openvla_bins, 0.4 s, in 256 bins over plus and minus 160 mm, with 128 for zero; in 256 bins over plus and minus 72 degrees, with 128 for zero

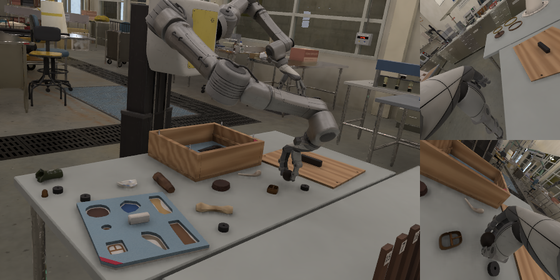R 273 119 1338, -11 94 31, -37 -33 87, 31, tips 15 26 134, 26 74 136, 6 73 135, -11 45 61. L 388 -221 1897, -10 95 30, -89 -22 39, 104, tips 9 10 133, 25 -112 135, 6 -113 135, -11 -113 131. Base. Camera 529, 10 -95 -30

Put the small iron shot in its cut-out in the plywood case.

114 66 134 129 122 126 39 128 128 128 128 128 128 128 128 128 128 128 128 128 128 128 128 128 128 255 128 128 128 128 128 128 128 128 128 128 128 128 128 128 128
